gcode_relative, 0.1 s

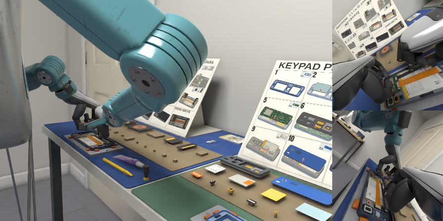R 351 34 21, 13 47 -87, 22 84 49, 0, tips 21 44 80, 17 47 124, 6 44 74. L 346 106 18, 3 -10 -99, -97 -24 -1, 3, tips 18 -33 106, 19 -59 106, 7 -44 67. Base. Camera 24 -680 252, 61 77 -19, 78 -62 4

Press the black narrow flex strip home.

T2 G91 G1 X-0.7 Y0.8 Z0.9 A0.0 B0.0 C0.0 S3.3
T2 M100 (middle) 0.0 0.0 1.4
